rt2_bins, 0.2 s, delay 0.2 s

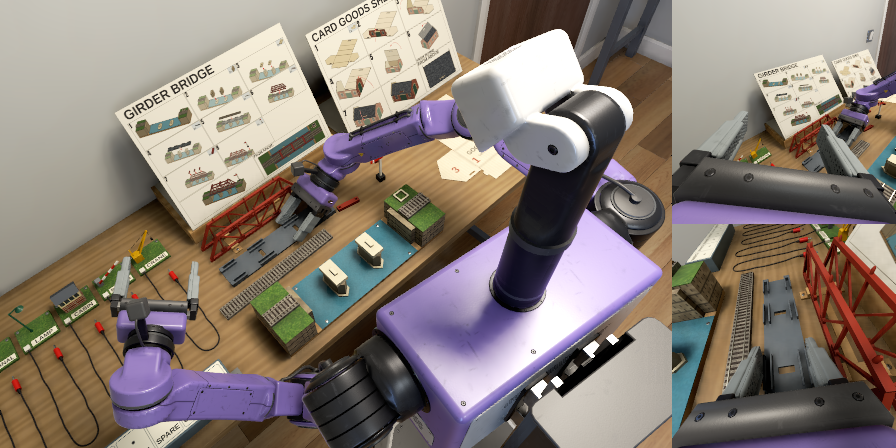R 565 109 18, -12 82 -56, 99 14 0, 58. L 428 382 283, 90 -43 -9, -43 -83 -36, 94. Base. Camera -116 315 964, 53 -25 -81, -54 -84 -9

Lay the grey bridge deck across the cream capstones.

0 119 124 147 128 128 128 133 128 128 128 128 128 128 0 128 128 128
